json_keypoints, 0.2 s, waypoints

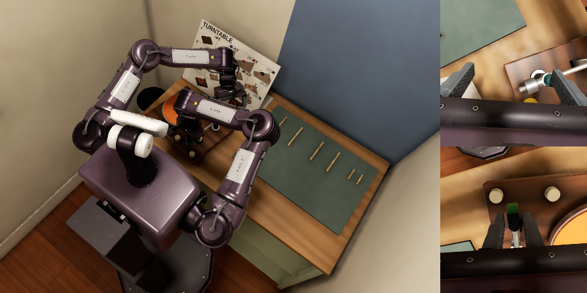R 370 103 124, 0 0 -100, 18 98 0, 25. L 562 41 151, -28 -39 -88, -83 56 1, 110. Base. Camera -126 -320 1293, 41 23 -88, 59 -81 6
{"right": {"points": [370.2, 102.2, 243.6, 366.0, 80.5, 123.5, 374.2, 124.8, 123.7]}, "left": {"points": [594.5, 87.6, 256.2, 507.8, 77.5, 151.4, 615.2, 4.7, 149.9]}, "base": [0.0, 0.0, 0.000]}

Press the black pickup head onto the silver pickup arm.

{"right": {"points": [370.8, 102.4, 243.2, 366.2, 78.2, 123.2, 375.3, 127.5, 123.3]}, "left": {"points": [592.8, 88.2, 250.7, 507.2, 77.4, 145.0, 614.8, 4.6, 145.2]}, "base": [0.1, -0.1, 0.000]}
